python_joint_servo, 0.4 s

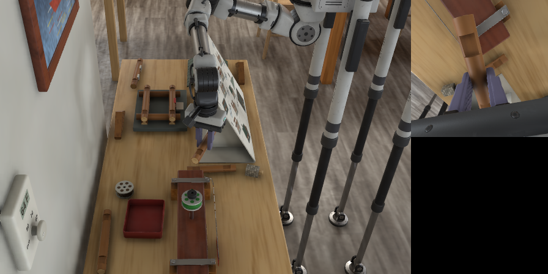R joints 0 109 -102 99 107 -76 28, 584 392 171, 0 1 -100, 93 -38 -1, 22. Torso joints 682. Base. Camera 655 1508 1094, -5 -78 -63, -100 4 3
arm.servo_j([-0.004, 1.894, -1.772, 1.728, 1.870, -1.322, 0.481])
arm.gripper.move(0.022)
torso.move(0.682)
base.move(0.000, 0.000, 0.000)

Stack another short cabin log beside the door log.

arm.servo_j([0.251, 1.890, -1.719, 1.758, 1.866, -1.371, 0.659])
arm.gripper.move(0.000)
